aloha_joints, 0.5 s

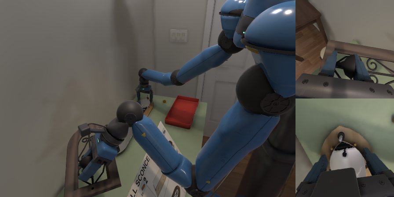R joints 34 40 45 0 -85 64, 561 -535 38, 0 -1 -100, -99 13 0, 94. L joints 0 11 136 -26 -106 -164, 520 309 316, 57 42 -71, 55 -83 -5, 39. Torso joints 735. Base. Camera 240 587 766, 22 -82 -53, -97 -23 -4
[0.000, 0.191, 2.365, -0.450, -1.846, -2.866, 0.42, 0.585, 0.701, 0.784, -0.002, -1.479, 1.116, 1.00, 0.735, 0.000, 0.000, 0.000]

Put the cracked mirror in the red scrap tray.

[0.002, 0.190, 2.370, -0.444, -1.848, -2.861, 0.32, 0.587, 0.714, 0.718, -0.002, -1.425, 1.115, 0.57, 0.735, 0.000, 0.000, 0.000]
